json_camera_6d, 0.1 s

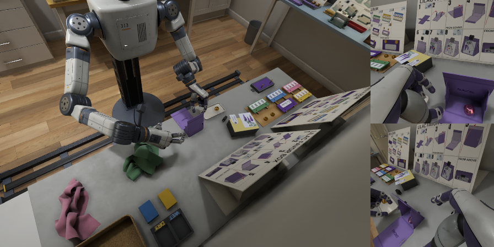R -61 31 804, 30 -18 94, 87 45 -19, 96, tips 15 -12 123, 23 103 125, 7 106 125, -10 40 66, -21 39 60. L 68 -63 933, -8 92 39, -96 -18 21, 17, tips 15 -25 125, 16 -69 125, 7 -44 74, -10 -40 66, -22 -39 60. Base. Camera 802, 11 -55 -83
{"right": {"position": [-0.061, 0.031, 0.804], "rotation": [0.386, -0.875, -0.292, 0.872, 0.450, -0.194], "gripper": 0.096, "thumb": [0.015, -0.012, 0.123], "index": [0.023, 0.103, 0.125], "middle": [0.007, 0.106, 0.125], "ring": [-0.010, 0.040, 0.066], "little": [-0.021, 0.039, 0.060]}, "left": {"position": [0.068, -0.063, 0.933], "rotation": [-0.265, 0.355, -0.896, -0.961, -0.176, 0.215], "gripper": 0.017, "thumb": [0.015, -0.025, 0.125], "index": [0.016, -0.069, 0.125], "middle": [0.007, -0.044, 0.074], "ring": [-0.010, -0.040, 0.066], "little": [-0.022, -0.039, 0.060]}, "base": [0.000, 0.000, 0.000]}

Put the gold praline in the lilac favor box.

{"right": {"position": [-0.061, 0.031, 0.804], "rotation": [0.387, -0.874, -0.293, 0.872, 0.450, -0.193], "gripper": 0.096, "thumb": [0.015, -0.012, 0.124], "index": [0.023, 0.105, 0.125], "middle": [0.007, 0.106, 0.125], "ring": [-0.010, 0.040, 0.065], "little": [-0.021, 0.040, 0.060]}, "left": {"position": [0.105, -0.084, 0.947], "rotation": [-0.215, 0.415, -0.884, -0.970, -0.194, 0.144], "gripper": 0.017, "thumb": [0.015, -0.024, 0.124], "index": [0.016, -0.069, 0.125], "middle": [0.007, -0.044, 0.073], "ring": [-0.010, -0.040, 0.066], "little": [-0.021, -0.040, 0.059]}, "base": [0.000, 0.000, 0.000]}
